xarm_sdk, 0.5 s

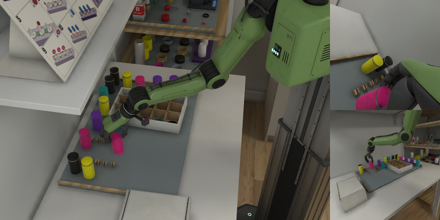R 535 -348 150, -10 -23 -97, 98 -16 -7, 38, tips 15 20 125, 24 73 126, 6 73 125, -10 41 57. Base. Camera 876 757 1293, -33 -67 -66, -90 44 0
arm.set_servo_cartesian([535.3, -348.4, 150.2, -176.1, 14.2, 81.6])
arm.set_gripper_position(334)
arm.move_thumb(15.3, 19.9, 124.5)
arm.move_index(23.9, 72.6, 125.7)
arm.move_middle(6.0, 72.7, 125.0)
arm.move_ring(-10.0, 41.2, 57.0)
base.move(0.0, 0.0, 0.0)

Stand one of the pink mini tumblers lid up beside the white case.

arm.set_servo_cartesian([414.8, -426.8, 166.4, -174.1, 16.3, 59.7])
arm.set_gripper_position(205)
arm.move_thumb(16.3, 33.6, 122.2)
arm.move_index(23.0, 65.0, 124.4)
arm.move_middle(5.9, 67.4, 123.8)
arm.move_ring(-10.0, 42.4, 56.0)
